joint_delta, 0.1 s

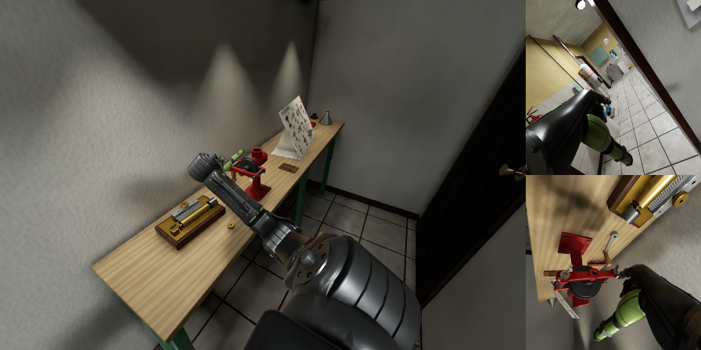R joints 30 35 1 93 -19 -87 -83, 497 -605 226, -3 -100 0, 65 -2 -76, 73, tips 15 -12 123, 12 109 122, 6 43 74, -10 40 66, -21 39 60. L joints 46 60 -16 119 46 -77 34, 534 333 342, 46 1 -89, -89 -1 -46, 72, tips 15 13 123, 15 -106 124, 6 -43 74, -10 -40 66, -22 -39 59. Torso joints 425. Base. Head -60 34. Camera 68 -77 613, 41 -72 -56, -87 -50 0

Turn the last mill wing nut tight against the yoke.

R476503509520502494502498t500500500i504495502m500500500r500500500l500500500 L499501501502501499501501i500499500m500500499l500500500 B500500500 E500500
